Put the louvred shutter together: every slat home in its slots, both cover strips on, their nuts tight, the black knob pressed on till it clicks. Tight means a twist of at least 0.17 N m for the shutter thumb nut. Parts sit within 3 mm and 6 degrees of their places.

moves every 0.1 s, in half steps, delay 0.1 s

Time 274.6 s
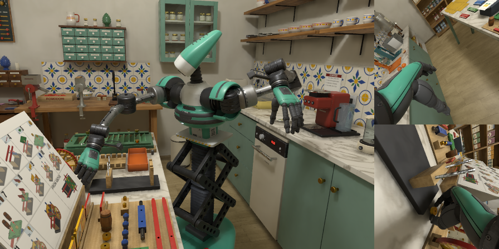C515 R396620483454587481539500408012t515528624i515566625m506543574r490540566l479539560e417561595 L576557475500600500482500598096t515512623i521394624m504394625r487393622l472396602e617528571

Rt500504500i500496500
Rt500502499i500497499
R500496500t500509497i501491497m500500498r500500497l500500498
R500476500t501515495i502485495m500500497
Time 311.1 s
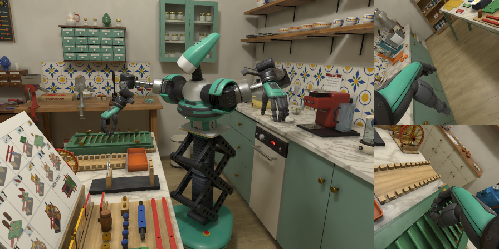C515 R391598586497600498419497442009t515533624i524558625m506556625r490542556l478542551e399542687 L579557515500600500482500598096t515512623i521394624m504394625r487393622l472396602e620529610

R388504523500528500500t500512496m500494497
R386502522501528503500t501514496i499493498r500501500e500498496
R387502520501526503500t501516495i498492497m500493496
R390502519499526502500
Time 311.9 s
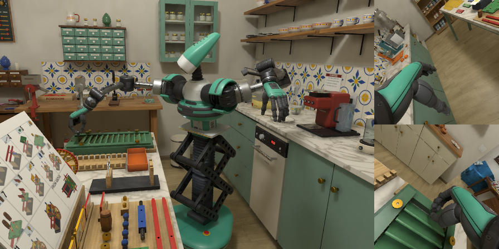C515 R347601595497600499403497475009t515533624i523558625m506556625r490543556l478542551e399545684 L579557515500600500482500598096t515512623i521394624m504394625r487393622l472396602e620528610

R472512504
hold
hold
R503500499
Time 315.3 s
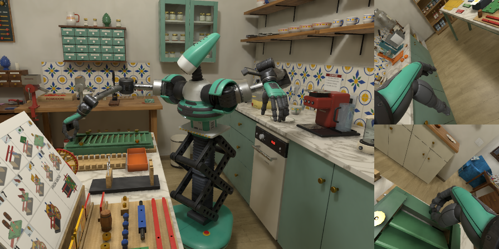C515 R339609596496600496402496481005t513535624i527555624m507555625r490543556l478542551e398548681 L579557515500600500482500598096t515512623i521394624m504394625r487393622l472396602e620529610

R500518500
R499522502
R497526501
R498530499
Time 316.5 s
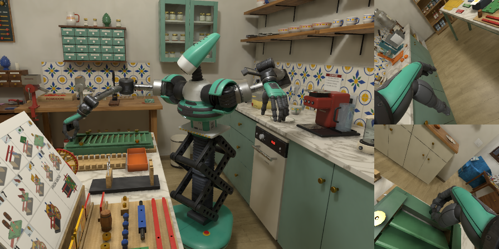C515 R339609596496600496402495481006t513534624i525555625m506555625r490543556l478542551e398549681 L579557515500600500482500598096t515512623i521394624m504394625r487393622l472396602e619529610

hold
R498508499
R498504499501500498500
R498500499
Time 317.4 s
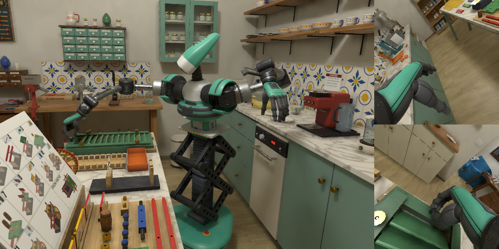C515 R339609596496600497402496481006t513535624i525556625m506555626r490543556l478542551e398549681 L579557515500600500482500598096t515512623i521394624m504394625r487393622l472396602e619529610

hold
R498492499t503521492i497491496m499489494
Rt500501500i500499500m500499500
R498490499t500499500i500501500m500501500
R498486499t500499500i500502500m500502500
R502470501t500500499i500502499m500502499
R508454502t500501499i500501500m500501500
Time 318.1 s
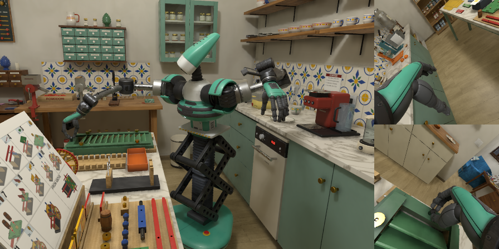C515 R339607595496600496402496481010t513531624i525557625m506557626r490543556l478542551e398548681 L579557515500600500482500598096t515512623i521394624m504394625r487393622l472396602e619529610

R521436508t501496500i500506500m500508500r500499502l500499501
R537426513t501490501i499512501m500513500r500498506l501498505e502468527
R551418520t502486501i500516501m500517500r500499504l500498504e504462535
R557418521t501488501i499513501m500513500r500499506l501498504
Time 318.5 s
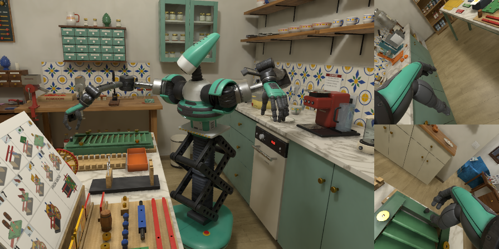C515 R344594597496600496402495481025t514526624i525566625m506566625r490542559l478540554e399544684 L579557515500600500482500598096t515512623i521394624m504394625r487393622l472396602e619529610

R551430517t501493500i499508500r500499505l501499504
R537450513l501500504
R519474507r500500502
R508492502r500500501
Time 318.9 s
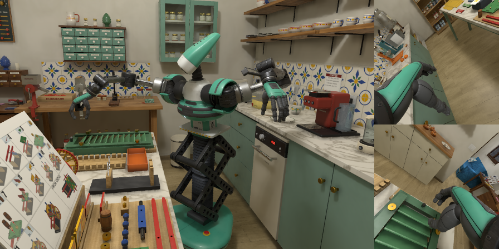C515 R353581600496600496402495481044t515517624i524577626m506577626r490541565l479539558e400539690 L579557515500600500482500598096t515512623i521394624m504394625r487393622l472396602e620528610

Rl500500501
hold
hold
hold
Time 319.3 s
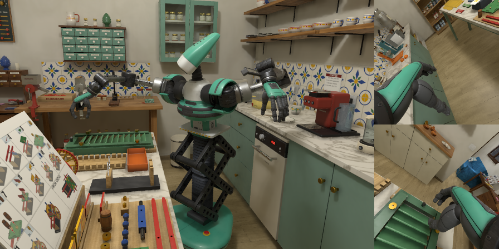C515 R354581600496600496402496481045t515517624i524577625m506577626r490541566l479539560e400539691 L579557515500600500482500598096t515512623i521394624m504394625r487393622l472396602e620528610

hold
hold
hold
hold
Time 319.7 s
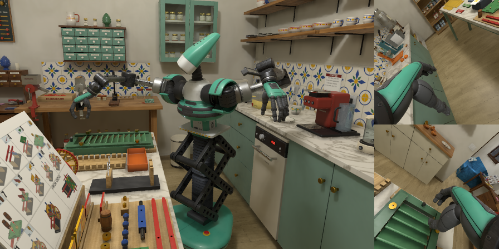C515 R354581600496600496402496481045t515517624i524577625m506577626r490541566l479539560e400539691 L579557515500600500482500598096t515512623i521394624m504394625r487393622l472396602e620528610

done
